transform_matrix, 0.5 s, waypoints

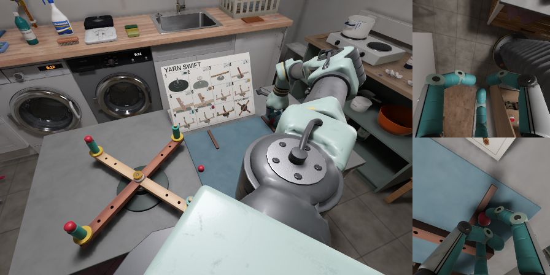R 132 -793 35, 0 0 -100, -66 -76 0, 28, tips 0 28 102, 17 8 144, -17 9 144. L 382 317 295, 0 0 -100, 3 -100 0, 22, tips 0 19 133, 17 -10 133, -16 -9 133. Base. Head -61 47. Camera 63 -72 636, 33 -59 -73, -87 -49 0
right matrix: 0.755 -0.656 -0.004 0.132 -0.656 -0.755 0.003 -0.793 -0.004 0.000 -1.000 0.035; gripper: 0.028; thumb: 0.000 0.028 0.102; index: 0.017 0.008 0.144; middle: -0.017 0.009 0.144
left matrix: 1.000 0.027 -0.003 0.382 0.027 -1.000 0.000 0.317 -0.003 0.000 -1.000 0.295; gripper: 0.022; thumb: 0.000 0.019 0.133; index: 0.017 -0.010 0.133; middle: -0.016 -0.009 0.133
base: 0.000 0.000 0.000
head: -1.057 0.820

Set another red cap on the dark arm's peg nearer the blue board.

right matrix: 0.756 -0.655 -0.004 0.196 -0.655 -0.756 0.002 -0.722 -0.004 0.001 -1.000 0.102; gripper: 0.013; index: 0.010 0.006 0.141; middle: -0.010 0.007 0.141
left matrix: 1.000 0.027 -0.003 0.381 0.027 -1.000 0.000 0.317 -0.003 0.000 -1.000 0.295; index: 0.017 -0.009 0.133; middle: -0.016 -0.010 0.133
